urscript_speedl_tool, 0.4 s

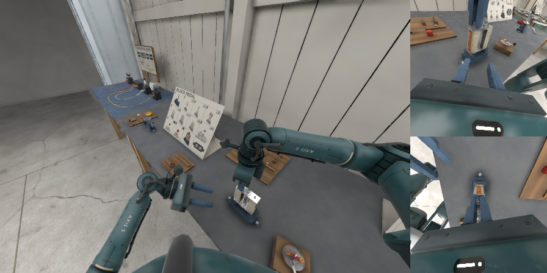R 124 406 267, 0 100 -1, 50 1 87, 9. L 14 453 249, 94 34 -4, -5 3 -100, 40. Base. Camera 547, 0 60 80, 100 0 0

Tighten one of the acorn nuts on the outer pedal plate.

speedl(in_tool([0.001, 0.001, 0.000, -0.01, 0.00, 0.68]), a=5) # right
rq_move(255) # right
speedl(in_tool([0.000, 0.000, 0.000, 0.00, 0.00, 0.00]), a=5) # left
rq_move(162) # left
set_base([0.000, 0.000, 0.000])
